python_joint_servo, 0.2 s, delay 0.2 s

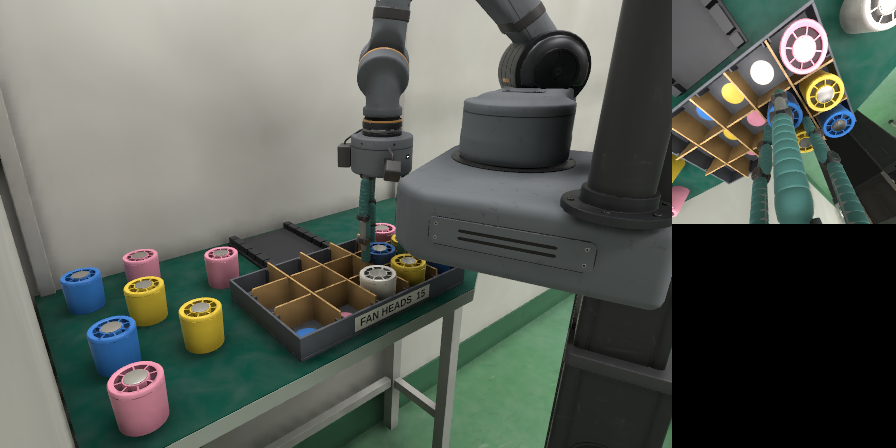R joints 91 -119 30 142 1 8 35, 267 -41 66, 0 1 -100, -20 -98 -1, 61. Torso joints 781. Base. Camera -38 618 389, 48 -80 -36, -86 -51 -1
arm.servo_j([1.587, -2.084, 0.532, 2.487, 0.025, 0.143, 0.603])
arm.gripper.move(0.061)
torso.move(0.781)
base.move(0.000, 0.000, 0.000)

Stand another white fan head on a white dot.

arm.servo_j([1.567, -2.071, 0.470, 2.498, -0.006, 0.201, 0.611])
arm.gripper.move(0.064)
